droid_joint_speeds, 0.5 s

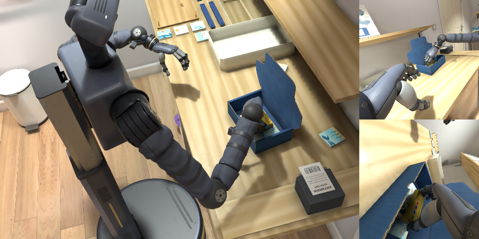R joints 21 30 -30 103 50 -59 -62, 552 -126 831, 53 -6 -85, 11 99 0, 86, tips 16 -5 125, 21 96 126, 4 96 126, -13 91 122, -27 93 107. L joints -27 51 14 127 103 -48 -32, 364 215 926, 5 -57 -82, -71 56 -42, 70, tips 15 -4 124, 21 -90 125, 4 -89 125, -13 -90 122, -27 -91 109. Torso joints 702. Base. Camera -60 -965 2030, 21 63 -75, 88 -45 -13

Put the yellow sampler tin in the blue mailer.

[0.07, 0.04, 0.04, 0.17, 0.02, -0.15, 0.14, 0.01, 0.000, -0.038, -0.005, 0.002, 0.029, -0.003, -0.001, 0.025, 0.000, 0.000, 0.011, 0.000, 0.000, 0.009, -0.004, 0.56, -0.09, -0.57, -0.02, -0.86, 0.35, 0.37, 0.00, 0.000, 0.030, -0.002, 0.000, -0.030, -0.002, 0.000, -0.030, 0.000, 0.000, -0.031, 0.000, -0.002, -0.023, -0.012, 0.000, 0.000, 0.000, 0.000]
